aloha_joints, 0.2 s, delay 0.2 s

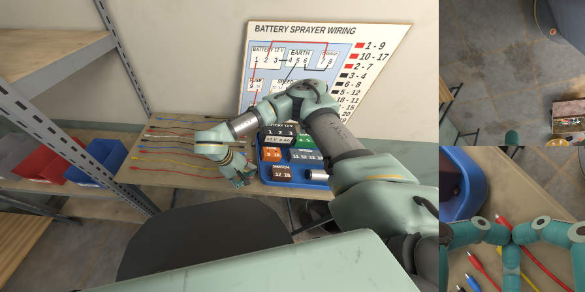R joints 89 17 -108 121 -136 132 155, 342 -154 30, -8 -53 -85, 12 84 -53, 4, tips 0 -10 132, 9 4 132, -9 4 132. L joints 166 79 -116 129 -121 165 -107, 220 384 326, 0 0 -100, 0 -100 0, 142, tips 0 82 147, 71 -41 147, -71 -41 147. Torso joints 350. Base. Head -10 50. Camera 100 -11 530, 63 -11 -77, -17 -99 0
[2.906, 1.385, -2.020, 2.254, -2.114, 2.888, -1.873, 1.00, 0.000, 0.082, 0.147, 0.071, -0.041, 0.147, -0.071, -0.041, 0.147, 1.550, 0.301, -1.877, 2.104, -2.382, 2.310, 2.701, 0.03, 0.000, -0.010, 0.132, 0.009, 0.004, 0.132, -0.009, 0.004, 0.132, 0.350, 0.000, 0.000, 0.000, -0.173, 0.874]

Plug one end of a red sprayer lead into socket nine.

[2.905, 1.385, -2.020, 2.254, -2.113, 2.887, -1.872, 1.00, 0.000, 0.082, 0.147, 0.071, -0.041, 0.147, -0.071, -0.041, 0.147, 1.588, 0.309, -1.850, 2.120, -2.347, 2.335, 2.692, 0.00, 0.000, -0.008, 0.131, 0.004, 0.002, 0.129, -0.004, 0.003, 0.130, 0.350, 0.000, 0.000, 0.000, -0.173, 0.874]
